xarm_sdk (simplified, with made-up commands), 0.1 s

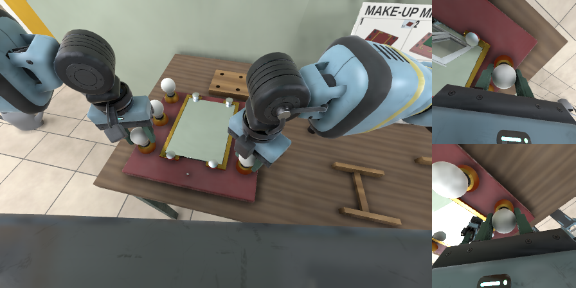R 384 -68 870, 0 1 -100, -72 -69 0, 43. L 434 208 870, 0 0 -100, -15 99 0, 44. Base. Camera 204 3 1227, 52 2 -85, 4 -100 0
right.set_servo_cartesian([384.0, -68.3, 869.5, -179.7, 0.4, -46.1])
right.set_gripper_position(336)
left.set_servo_cartesian([434.2, 207.6, 870.2, 179.9, 0.1, -171.3])
left.set_gripper_position(343)
base.move(0.0, 0.0, 0.0)

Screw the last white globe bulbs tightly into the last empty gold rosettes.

right.set_servo_cartesian([383.1, -69.2, 869.6, -180.0, -0.1, -57.8])
right.set_gripper_position(313)
left.set_servo_cartesian([434.9, 205.9, 870.5, 179.9, 0.2, -180.9])
left.set_gripper_position(311)
base.move(0.1, 0.0, 0.0)
